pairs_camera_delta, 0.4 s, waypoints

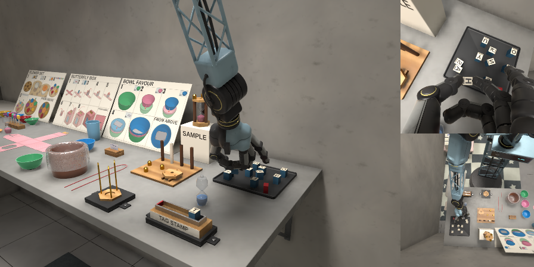R 104 93 912, 16 70 70, 96 4 -26, 17, tips 0 -20 177, 30 91 178, 0 20 179, -30 -25 119. Base. Camera 423, -1 -96 -29

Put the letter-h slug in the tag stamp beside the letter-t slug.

position x=-49 y=-53 z=-71 rotation rx=+0.0 ry=-15.0 rz=-4.8 grip=-15 thumb thumb_x=+0 thumb_y=+7 thumb_z=-2 middle middle_x=+0 middle_y=-11 middle_z=-4 ring ring_x=+0 ring_y=+0 ring_z=+0 | base forward=+0 left=+0 turn_left=+0.0
